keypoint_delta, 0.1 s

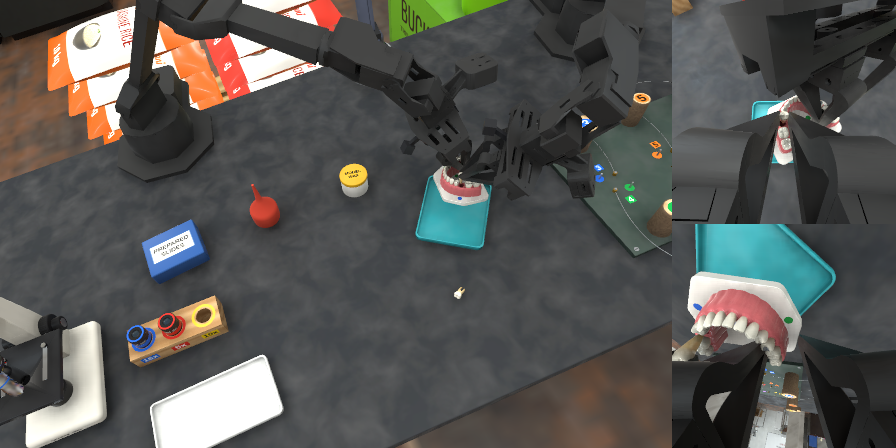R 124 579 492, 47 88 -3, -32 20 93, 26. L 126 544 433, -61 77 19, 34 4 94, 8. Camera 663, -11 83 55, 99 13 0

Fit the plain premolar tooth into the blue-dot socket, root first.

R500500500497502509503498491 L500502499498499494502499503
